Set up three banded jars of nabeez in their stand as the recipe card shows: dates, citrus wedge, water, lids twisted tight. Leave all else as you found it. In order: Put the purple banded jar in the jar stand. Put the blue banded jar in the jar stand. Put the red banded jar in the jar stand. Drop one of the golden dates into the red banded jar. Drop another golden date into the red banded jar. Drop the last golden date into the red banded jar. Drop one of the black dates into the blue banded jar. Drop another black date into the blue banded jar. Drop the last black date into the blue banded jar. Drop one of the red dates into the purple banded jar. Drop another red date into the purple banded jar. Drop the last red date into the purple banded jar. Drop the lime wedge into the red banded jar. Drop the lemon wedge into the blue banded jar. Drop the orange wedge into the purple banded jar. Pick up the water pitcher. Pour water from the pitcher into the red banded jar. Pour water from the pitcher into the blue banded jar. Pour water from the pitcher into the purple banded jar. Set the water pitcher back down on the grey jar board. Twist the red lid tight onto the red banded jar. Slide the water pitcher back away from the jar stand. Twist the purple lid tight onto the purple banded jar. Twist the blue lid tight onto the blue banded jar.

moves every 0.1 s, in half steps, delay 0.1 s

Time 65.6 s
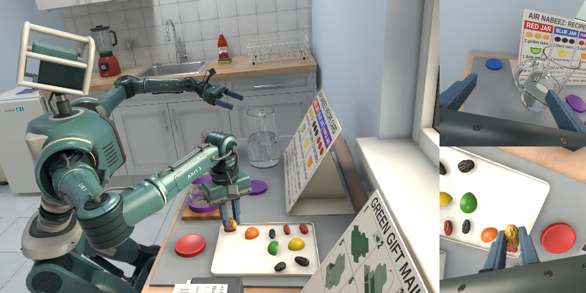C524 R491636439500600500409500459020e436592387 L505607602586536463461499408110e384586638

R490430585500480500500e548460544
R489450599500476500500
R487466607500478500500
R488474613500478500500
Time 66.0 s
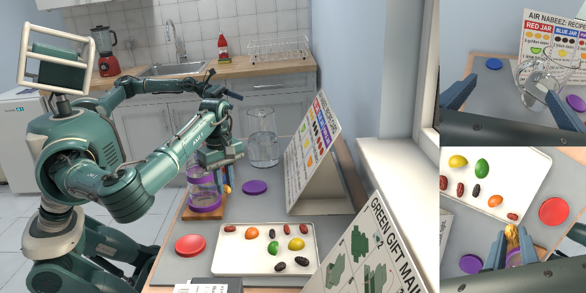C524 R489622457500600500415500447020e446585396 L505607602586536463461499408110e384586638

R486478615500478502500
R488478613500478500500
R488478613500480500500e544470584
R488476613502480500500e538468590
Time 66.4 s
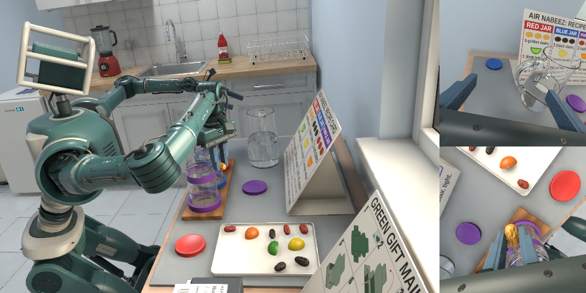C524 R486617481500600499425500434020e458580412 L505607602586536463461499408110e384586638

R486476613502478500500e533472595
R487476611500478500500e527476599
R488476613500478500500e521478603
R486476613502478500500e513478605
